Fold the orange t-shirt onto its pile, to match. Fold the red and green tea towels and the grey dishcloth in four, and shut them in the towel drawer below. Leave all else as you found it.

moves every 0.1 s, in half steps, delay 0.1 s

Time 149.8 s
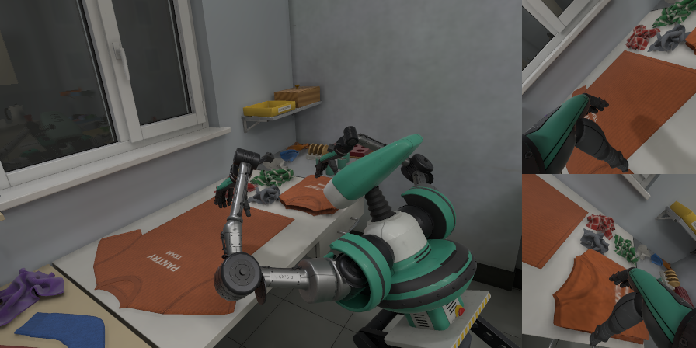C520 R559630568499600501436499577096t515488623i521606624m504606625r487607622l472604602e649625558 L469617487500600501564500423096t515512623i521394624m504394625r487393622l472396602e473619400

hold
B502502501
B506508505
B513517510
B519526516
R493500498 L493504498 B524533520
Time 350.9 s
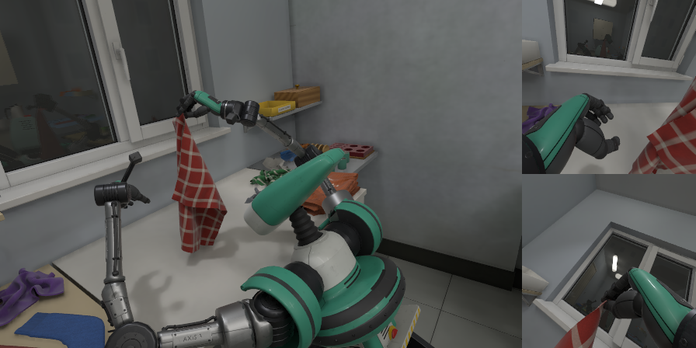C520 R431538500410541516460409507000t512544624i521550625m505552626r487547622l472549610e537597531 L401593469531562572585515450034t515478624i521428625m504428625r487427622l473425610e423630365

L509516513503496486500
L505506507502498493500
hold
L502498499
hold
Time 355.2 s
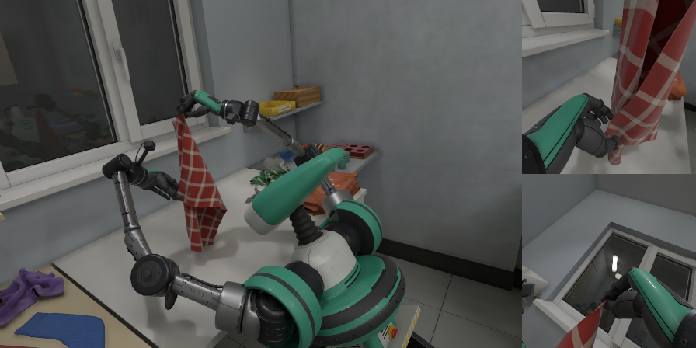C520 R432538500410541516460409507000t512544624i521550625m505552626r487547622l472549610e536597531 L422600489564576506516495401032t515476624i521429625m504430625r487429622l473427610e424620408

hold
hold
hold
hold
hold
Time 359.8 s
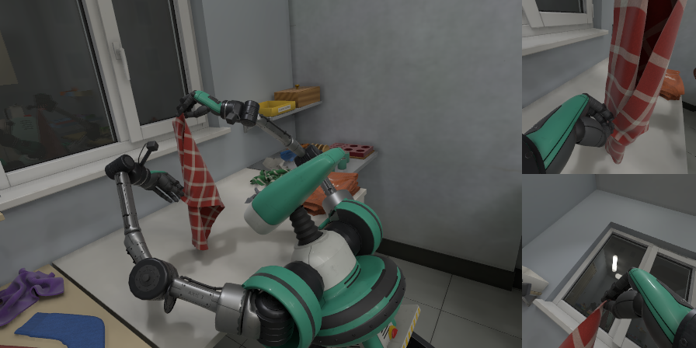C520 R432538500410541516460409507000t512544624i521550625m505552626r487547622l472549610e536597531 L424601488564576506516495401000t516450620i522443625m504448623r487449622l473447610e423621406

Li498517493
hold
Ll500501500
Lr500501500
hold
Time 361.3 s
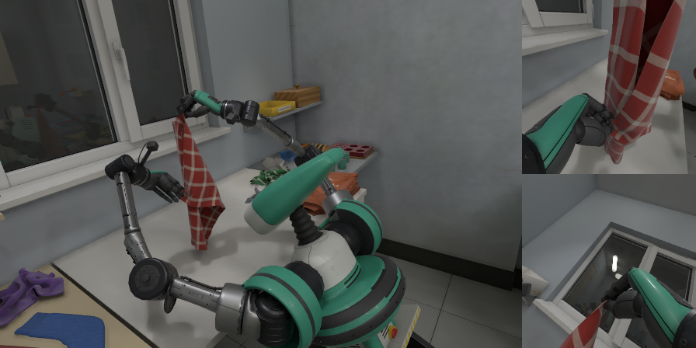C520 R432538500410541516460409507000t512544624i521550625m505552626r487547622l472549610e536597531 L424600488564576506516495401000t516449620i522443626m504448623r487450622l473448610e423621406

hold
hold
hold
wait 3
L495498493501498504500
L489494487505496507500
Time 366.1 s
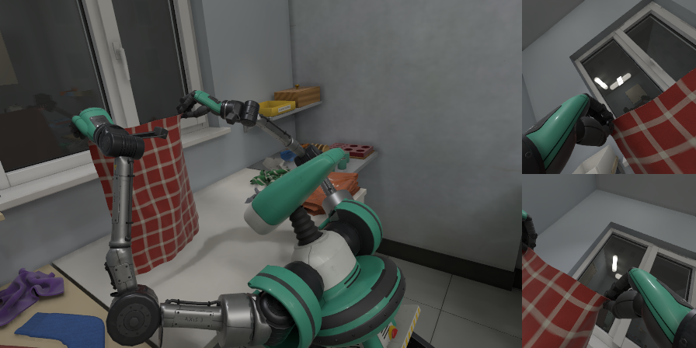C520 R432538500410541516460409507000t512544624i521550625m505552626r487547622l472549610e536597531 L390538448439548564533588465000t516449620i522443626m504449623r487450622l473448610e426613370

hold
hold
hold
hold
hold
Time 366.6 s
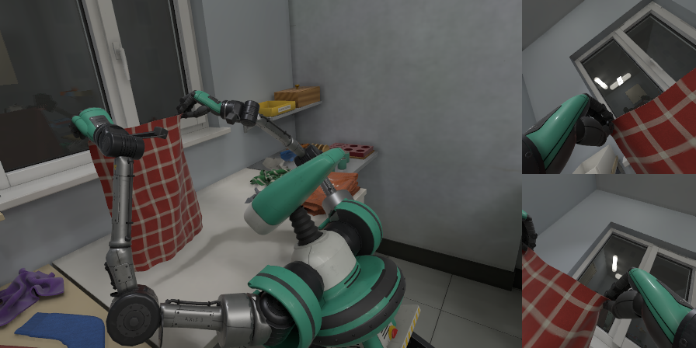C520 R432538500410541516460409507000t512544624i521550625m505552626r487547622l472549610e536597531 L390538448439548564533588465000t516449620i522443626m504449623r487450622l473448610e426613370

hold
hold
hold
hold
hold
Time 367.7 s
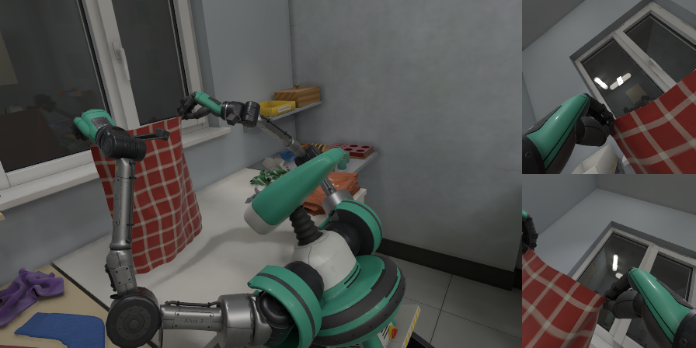C520 R433540499411542517458409508000t512544624i521550625m505552626r487547622l472549610e537597532 L391540447439548564533588465000t516449620i522443626m504449623r487450622l473448610e426615368

R505544492498504488500 L509544496497500497500
R497550499498504488500e507504506 L501550502496500495500
R487552509498506488500 L487550511493500494500
R477548518498506490500 L477548519493500492500
R468542523498506490500 L470542527491502493500
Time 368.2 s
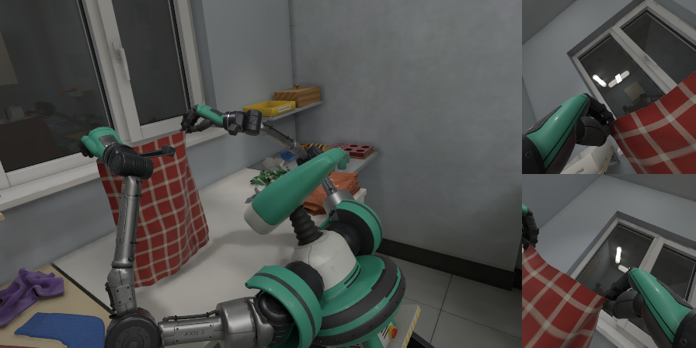C520 R432552499416551519450414512000t512544624i521550625m505552626r487547622l472549610e538600533 L391552447440551562535586463000t516449620i522443626m504449623r487450622l473448610e425621363

R461536528498506488500 L462536530493502492500
R458530531498506488500 L459530533493500494500
R459526533498506490500 L457528534493498494500
R461528532497506493500e485504495 L461528532493500494500i498518493
R463532531497506493500e486506497 L463532531493500494500e495500515
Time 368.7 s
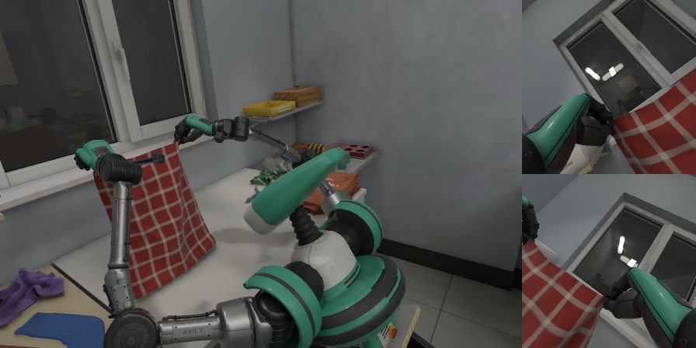C520 R422561507423559522443419516000t512544624i521550626m505552626r487547622l472549610e533601532 L381562455444559558541581457000t516449620i522443626m504449623r487450622l473448610e423622368

R464534529498504494500e485510499 L463536531493500494500
R463536527500502494500e485512499 L465534526494500496500t503484492m501504499
R465540526499502492500 L465540526494500496500
R466542528497502493500 L466540528496500495500
R468540527498504494500 L466540528496500495500t503483491m500504498r500501500l500501500
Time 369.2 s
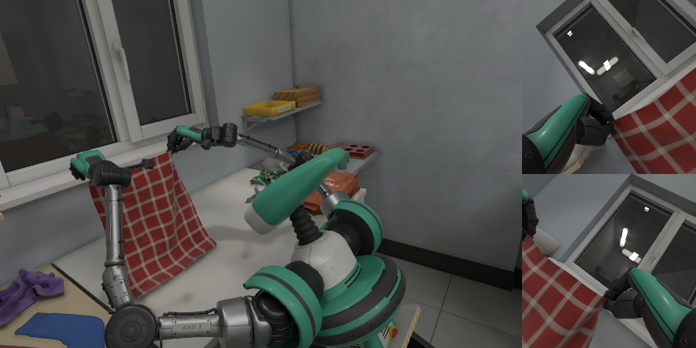C520 R413572514428565523438424519000t513544624i521550626m505552626r487547622l472549610e528604532 L372572463448565555544576452000t516449620i522443626m504449624r487450622l473448610e422624372

R467538526498502494500 L468540527494500496500
R467540526498502494500 L467540526494498496500
R467540526498502494500 L467540526496498495500
R467542526498502494500 L467540526497500497500i498519492
R467540526498502494500e483508494 L468542527497500497500
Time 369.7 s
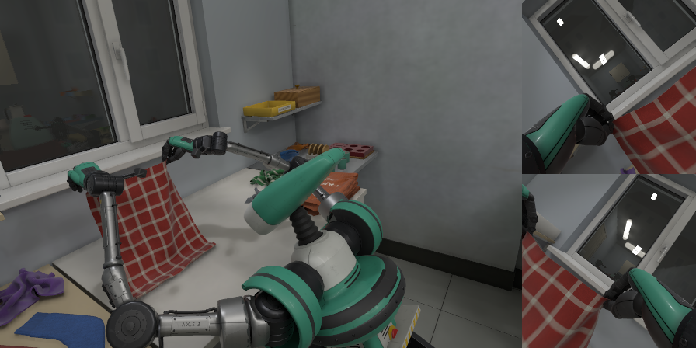C520 R404582521432569523435428522000t513544624i521550626m505552626r487547622l472549610e523609531 L363582470450570552548572449000t516449620i522443626m504449624r487451622l473449610e420626377

R468540527498502494500 L468540527496500495500
R468538527498502494500 L470540527496500495500
R467542526498502494500 L469542525497500497500
R467542526498502494500 L467542526495500498500e498504518
R469542525500502494500 L467542526494500496500
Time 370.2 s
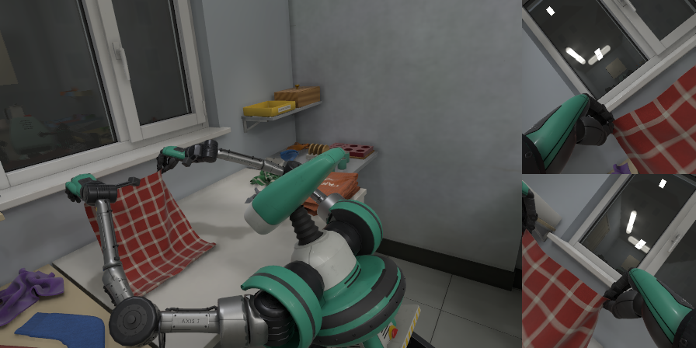C520 R395593528436573523431432525000t513544624i521550626m505552626r487547622l472549610e518612529 L354593477453573549550568447000t516449620i521443626m504449624r487451622l473449610e420628382

R471540526 L469538525
R472538522499502496500 L473538523497500497500
R476532520499502496500 L476534520
R482524514 L482524515497500499500
R489516511 L488516509
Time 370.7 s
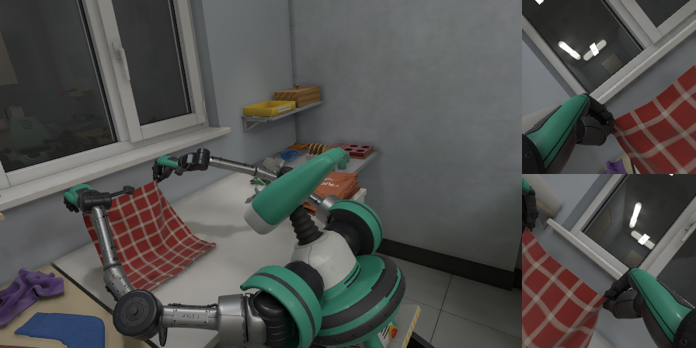C520 R388603534439576523428435526000t513544624i521550626m505552626r487547622l472549610e513616527 L347604483456576547552565444000t516449620i521443626m504449624r487451622l473449610e419630388

R495508504500500500500 L495506504
R498502501
hold
hold
hold
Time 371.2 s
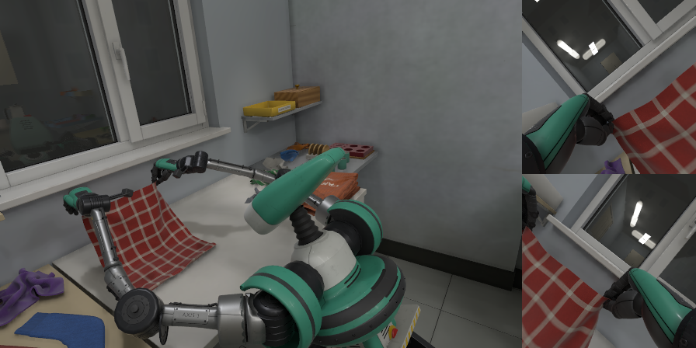C520 R386605535439576523428435526000t513544624i521550626m505552626r487547622l472549610e512616526 L345605484456577546552564444000t516449620i521443626m504449624r487451622l473449610e419630389

hold
R501498502
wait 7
R507490497 L505490496
R512480493501500502500 L512480491503500501500
R518466486501500504500 L518466486503500503500
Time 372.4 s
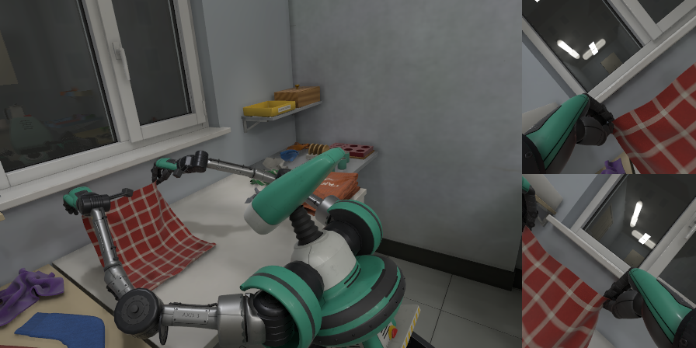C520 R387603535439576523429435526000t513544624i521550626m505552626r487547622l472549610e513616527 L346603483455576547552565444000t516449620i521443626m504449624r487451622l473449610e419630388

R523458481502498506500e520478507 L525458482504500505500
R529448476503498507500e523476510 L529448476506500504500
R535442474503498507500 L532442473506500504500
R536442471503496507500 L536440471507500506500
R537442473503496507500 L536440471507500506500e505484474
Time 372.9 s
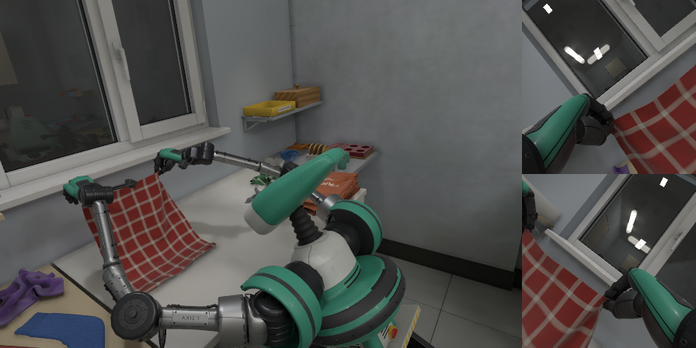C520 R395590529434571523433430523000t513544624i521550626m505552626r487547622l472549610e519611529 L354590477452572550549570448000t516449620i521443626m504449624r487451622l473449610e420627383

R538442470503496507500 L538442470507500506500e505482474
R540440470501498508500 L538442470506500504500
R540446470500498506500 L540446470506500504500
R538446470502496506500 L538446470506500504500
R539448468503496507500 L539446468505500507500
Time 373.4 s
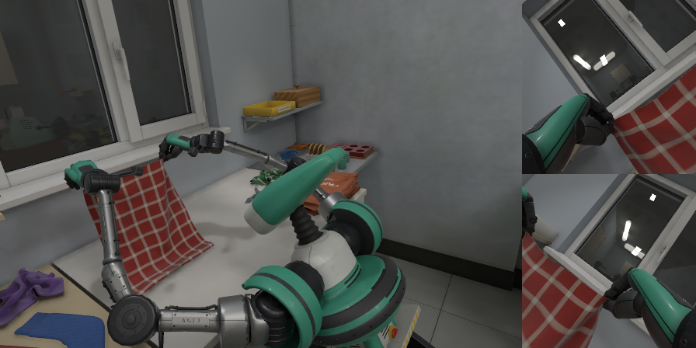C520 R404576521429567523437425520000t513544624i521550626m505552626r487547622l472549610e524606531 L363576470449567554546575452000t516449620i521443626m504449624r487451622l473449610e421624377

R541446467503498507500e524480501 L541446467505500507500
R542446469503498507500e523478500 L543446466506500504500
R541446467503496507500e521478498 L543446466506500504500
R541446467501496508500 L541448467507500506500
R543448466501496508500 L541448467507500506500
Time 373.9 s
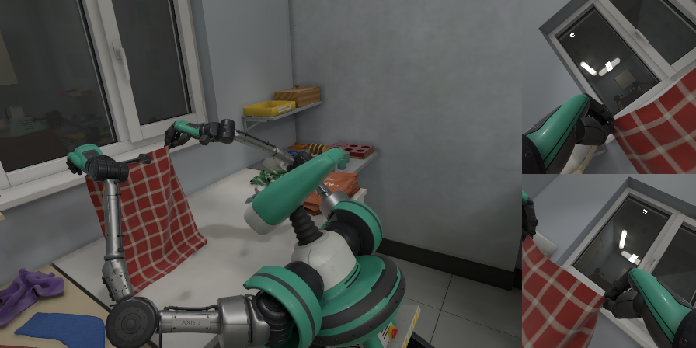C520 R415562513424561522442420517000t513544624i521550626m505552626r487547622l472549610e529601531 L374562461445561557542579456000t515449620i521443626m504449624r487451622l473449610e422620373

R541448467503496507500 L541448467507500506500
R541448467503496507500 L541446467507500506500t503483491e509480486
R542448469504496509500 L541446467507500506500
R542446469502494510500 L541446467507500506500
R542446469502494510500 L543448468507502506500
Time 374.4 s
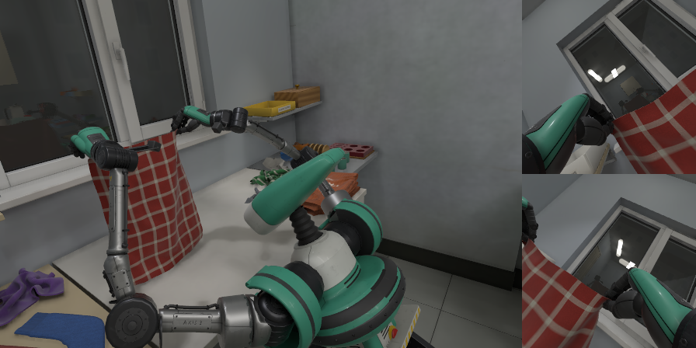C520 R425549505418554520448416513000t513544624i521550626m505552626r487547622l472549610e533598530 L384549453442554560538584461000t515449620i521443626m504449624r487451622l473449610e424616371

R542450469502494510500e503492497 L541450467507502506500
R540456470503496507500e501496497 L539456468507500506500
R534464472503496507500e503494497 L534462472507500506500
R528472478 L528474478504500505500
R520482486500498504500 L520482486503500503500
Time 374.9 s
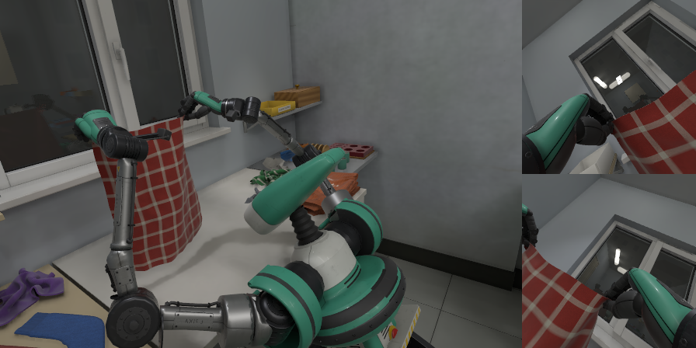C520 R434539498414548518453412510000t513544624i521550626m505552626r487547622l472549610e535596529 L393539446440548564533588465000t515449620i521443626m504449624r487451622l473449610e426613369

R510490492 L510490492
hold
L500498500
hold
hold
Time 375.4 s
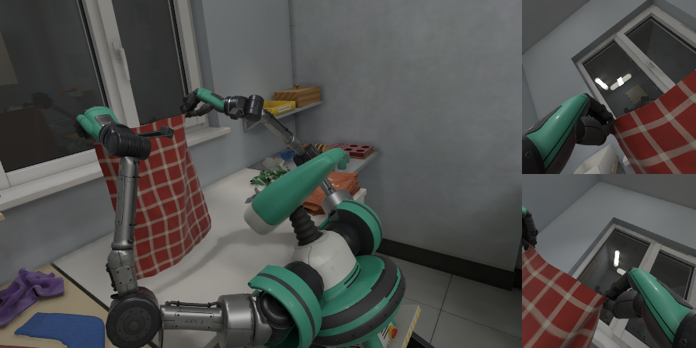C520 R436537497414547518454412510000t513544624i521550626m505552626r487547622l472549610e535595529 L394537445439547564532588466000t515449620i521443626m504449624r487451622l473449610e426612369

R502498499 L502500499
hold
hold
hold
hold
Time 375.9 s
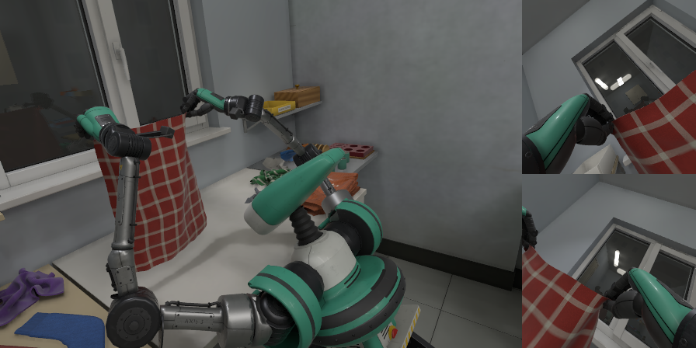C520 R436537497414547518454412510000t513544624i521550626m505552626r487547622l472549610e535595529 L395537445439547564532588466000t515449620i521443626m504449624r487451622l473449610e426613369

hold
hold
hold
hold
hold
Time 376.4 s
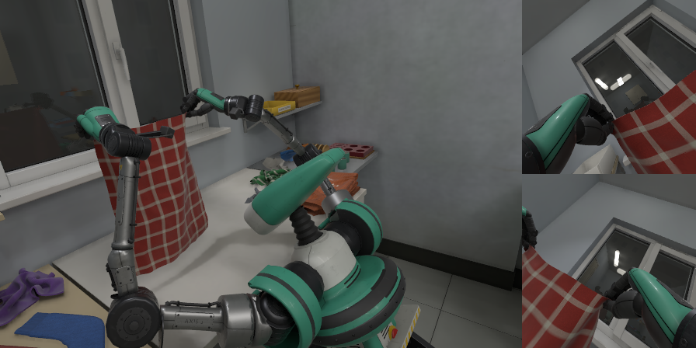C520 R436537497414547518454412510000t513544624i521550626m505552626r487547622l472549610e535595529 L395537445439547564532588466000t515449620i521443626m504449624r487451622l473449610e426613369

hold
hold
hold
hold
hold
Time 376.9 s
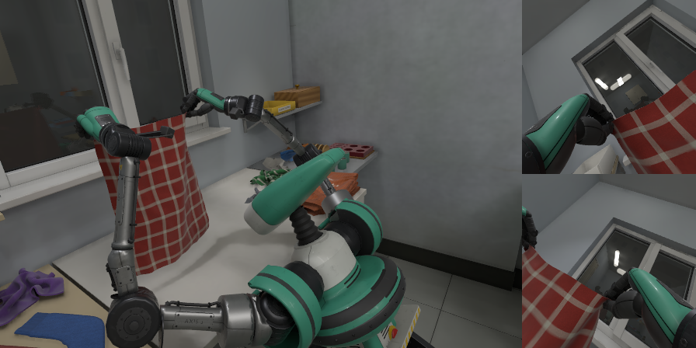C520 R436537497414547518454412510000t513544624i521550626m505552626r487547622l472549610e535595529 L395537445439547564532588466000t515449620i521443626m504449624r487451622l473449610e426613369

hold
hold
hold
hold
hold
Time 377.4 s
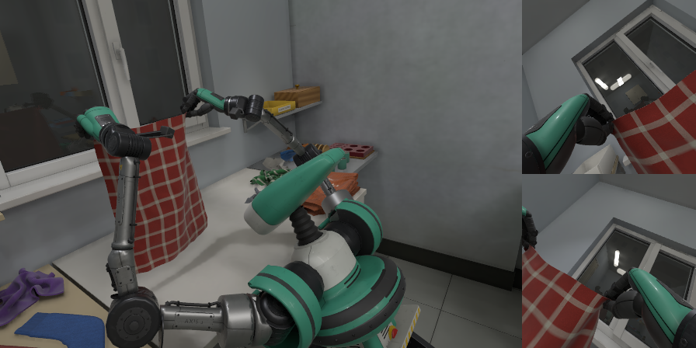C520 R436537497414547518454412510000t513544624i521550626m505552626r487547622l472549610e535595529 L395537445439547564532588466000t515449620i521443626m504449624r487451622l473449610e426613369

hold
hold
hold
hold
hold
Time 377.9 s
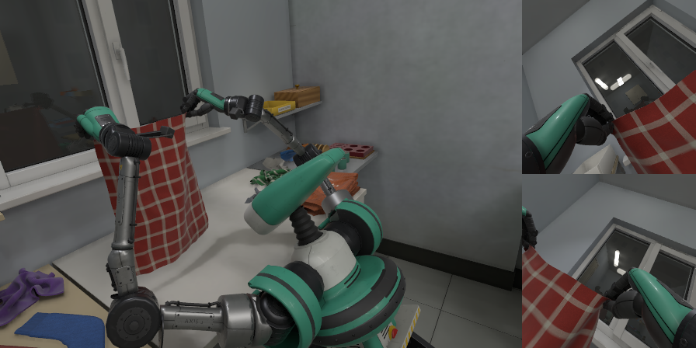C520 R436537497414547518454412510000t513544624i521550626m505552626r487547622l472549610e535595529 L395537445439547564532588466000t515449620i521443626m504449624r487451622l473449610e426613369

hold
R504506499 L504506499
R506514498 L505514496
R505524496 L505524496497500499500
R504532494501500497500 L505530496
R504540494500500496500 L503538497497500497500
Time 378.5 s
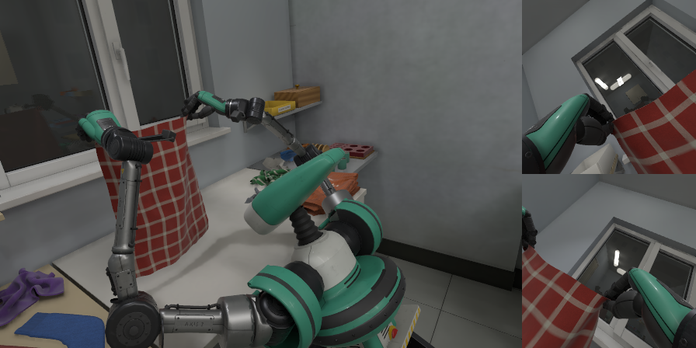C520 R436541496414547518454412510000t513544624i521550626m505552626r487547622l472549610e536597531 L395541444439548563533588465000t515449620i521443626m504449624r487451622l473449610e426615366

R504544499498500494500 L503544497
R500546500498500494500e510516515 L500548500497500497500
R495548504500500494500e509514513 L495548504496500495500
R490542508500502494500e504512509 L488542509495500493500
R483536513500504494500e498510505 L483536513494500496500
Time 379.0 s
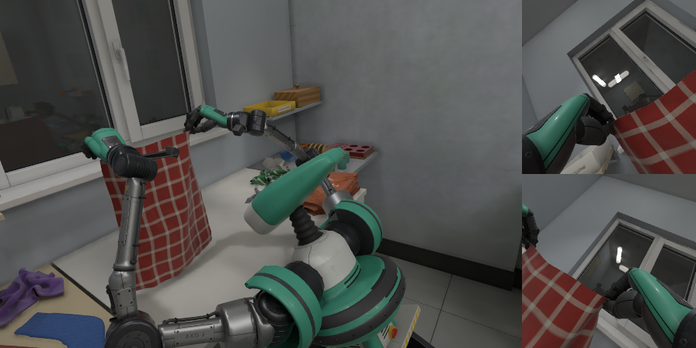C520 R436553496416551518450414510000t513544624i521550626m505552626r487547622l472549610e538602535 L395553444441551562535586463000t515449620i521443626m504449624r487451622l473449610e426622360

R475526518498504494500 L476526520494500496500
R469516525498504494500 L469516525496500495500
R464510529498504494500 L465510531496500495500e493494522
R461508532500502494500 L461508532497500497500e493494522
R460510530500502494500 L461508532497500497500e493492526
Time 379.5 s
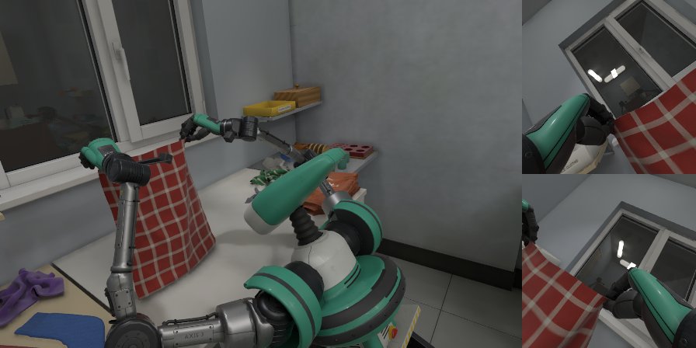C520 R429558502419556520446417514000t513544624i521550626m505552626r487547622l472549610e534603534 L387559451443556560539583459000t515449620i521443626m504449624r487451622l473449610e425621364

R462512530499504496500 L460512530497500497500
R464516529499504496500 L464516529497500497500
R464516529499504496500 L463518527497500497500
R465516526500502494500 L466518528497500497500
R467520526500502494500 L468520527497500497500
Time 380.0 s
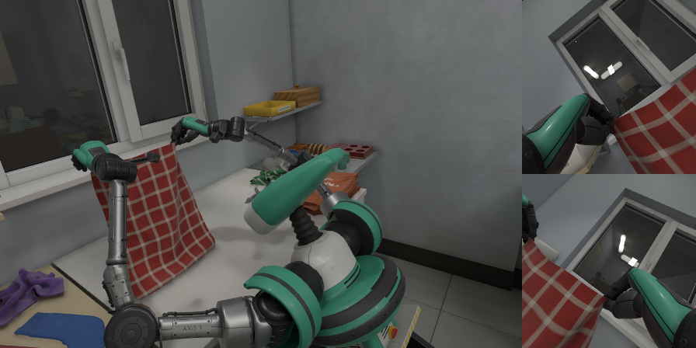C520 R419562510423560521442420516000t513544624i521550626m505552626r487547622l472549610e529604532 L377562458445560558541580456000t515449620i521443626m504449624r487451622l473449610e423621370

R469522525498504494500e484502493 L470522527494500496500
R469524525499504496500e490502495 L469524525
R471524524499502496500 L470524522497500497500
R473528523498502494500 L472528522497500497500
R472532522498504494500 L473532523496500495500
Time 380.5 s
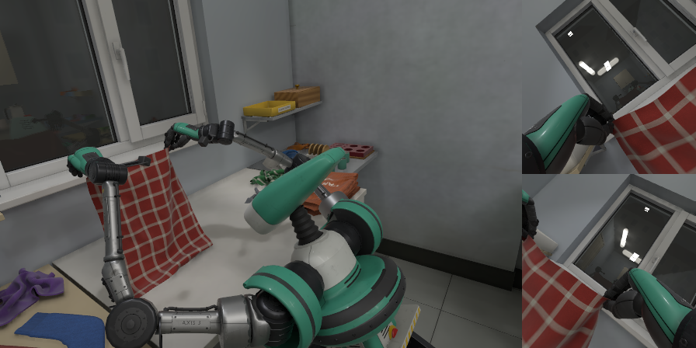C520 R410569517426564522439423518000t513544624i521550626m505552626r487547622l472549610e525606531 L369569465447564556544577453000t515449620i521443626m504449624r487451622l473449610e422622375

R474534521499504496500 L473534523496498495500
R474534521499504496500 L474534521497498497500
R474534521498502494500 L475532518497500497500
R473534519500502494500 L476534520497500497500
R474532521500502496500 L474534521497500497500
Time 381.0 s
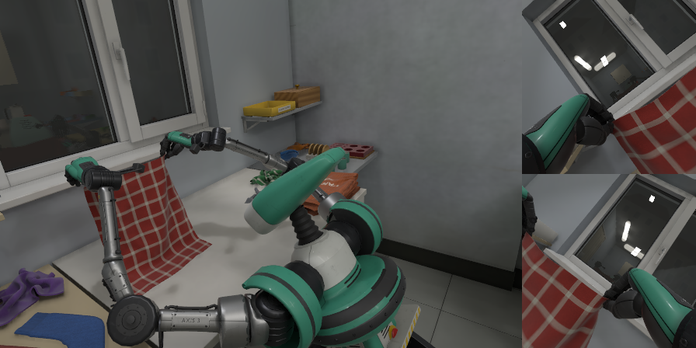C520 R403578522430568523435427522000t513544624i521550626m505552626r487547622l472549610e521609530 L362578470450568553547573450000t515449620i521443626m504449624r487451622l473449610e421624379

R474532521499504496500 L474532521497500497500
R476532520499502496500 L474532521495500498500
R476532520499502496500 L476534522495500498500
R476534522498502494500e487506494 L476534520497500497500e498500511
R474534521498502494500e486504491 L476534520497500497500
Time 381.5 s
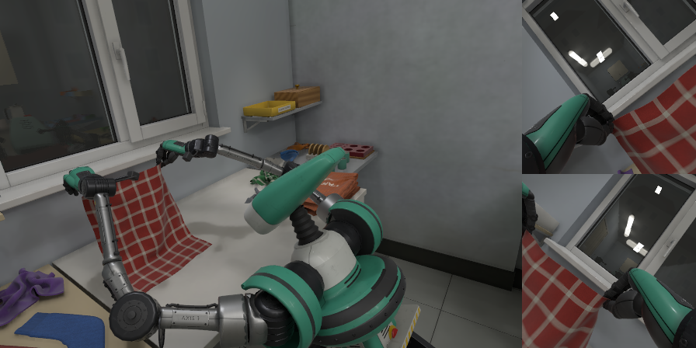C520 R396587528434571524433430524000t513544624i521550626m505552626r487547622l472549610e517612529 L355587476452571550549570448000t515449620i521443626m504449624r487451622l473449610e420626383

R474532521499502496500 L473532519497500497500
R475532518499502496500 L474532521497500497500
R476534520499502496500 L476534520497500497500
R477532518499502496500 L479530519497500497500
R480528516 L480526516
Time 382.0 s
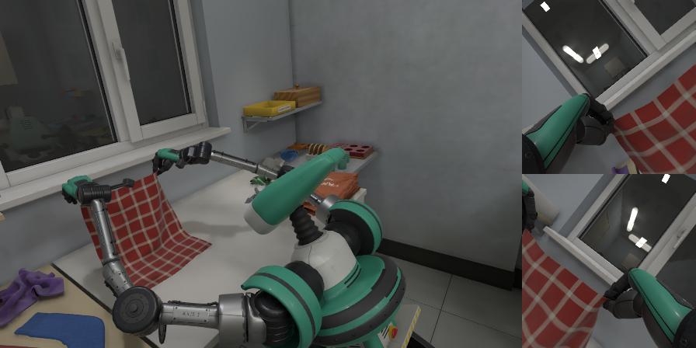C520 R389596533437574523431433526000t513544624i521550626m505552626r487547622l472549610e513615526 L348596481454575548551567445000t515449620i521443626m504449624r487451622l473449610e419627388

R487518509499500498500 L485518512499500498500
R493512509 L490514506
R495506504 L497506503
hold
hold
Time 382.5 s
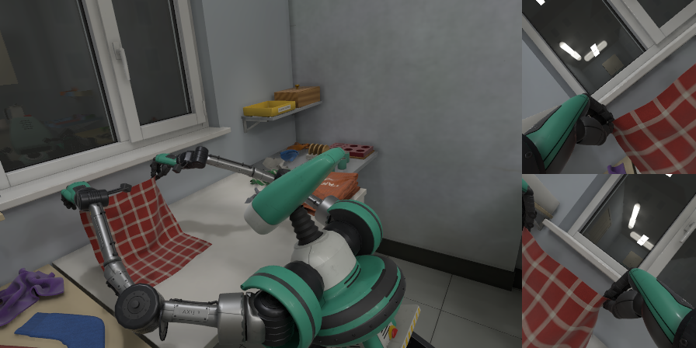C520 R386600536438575523430434526000t513544624i521550626m505552626r487547622l472549610e511616525 L345600484455575548552566445000t515449620i521443626m504449624r487451622l473449610e419628390

hold
hold
R502498499
hold
hold
hold
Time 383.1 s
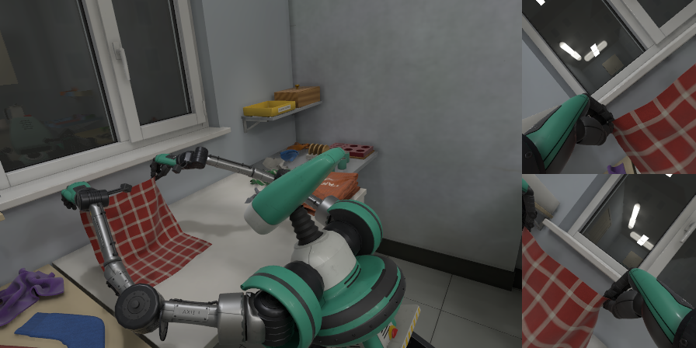C520 R387600535438575523430434526000t513544624i521550626m505552626r487547622l472549610e511616525 L345600484455575548552566445000t515449620i521443626m504449624r487451622l473449610e419628390

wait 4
R504506499499500498500 L504506499
R505516496499502498500 L507516495497500499500
R509528495499502496500 L512528491
R514534492499502496500 L515534490497500497500
R519536488498502494500 L522536485496500495500
R526536484497504493500e518506519 L529536480494500496500
